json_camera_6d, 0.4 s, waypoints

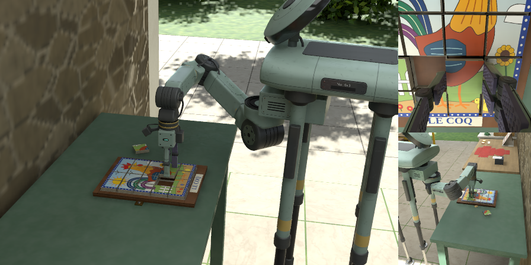R -100 116 1668, -2 91 41, 17 -40 90, 49. Base. Camera 1676, 2 -91 -41
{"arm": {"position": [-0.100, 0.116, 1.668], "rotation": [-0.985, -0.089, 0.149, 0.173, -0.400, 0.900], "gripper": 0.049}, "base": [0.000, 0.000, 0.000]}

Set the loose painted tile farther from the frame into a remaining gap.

{"arm": {"position": [-0.100, 0.120, 1.669], "rotation": [-0.985, -0.090, 0.149, 0.173, -0.399, 0.900], "gripper": 0.064}, "base": [-0.001, 0.000, 0.000]}
